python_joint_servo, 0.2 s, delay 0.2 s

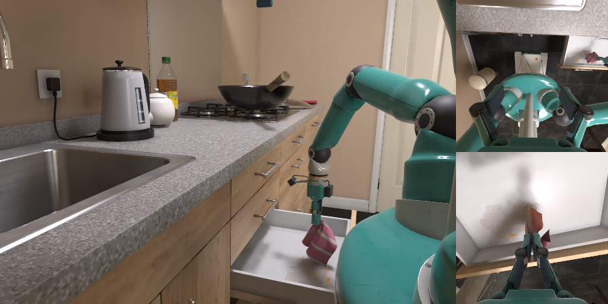R joints 59 54 79 -20 32 -32, 327 -620 631, -1 0 -100, -20 -98 0, 2. L joints -48 26 63 -14 107 45, 371 -8 1215, 0 0 -100, 0 -100 0, 96. Torso joints 501. Camera 206 532 1103, 35 -91 -21, -93 -36 0
right.servo_j([1.033, 0.945, 1.376, -0.355, 0.553, -0.552])
right.gripper.move(0.002)
left.servo_j([-0.829, 0.446, 1.091, -0.244, 1.861, 0.790])
left.gripper.move(0.096)
torso.move(0.501)

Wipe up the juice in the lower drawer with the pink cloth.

right.servo_j([0.962, 0.736, 1.612, -0.324, 0.674, -0.418])
right.gripper.move(0.000)
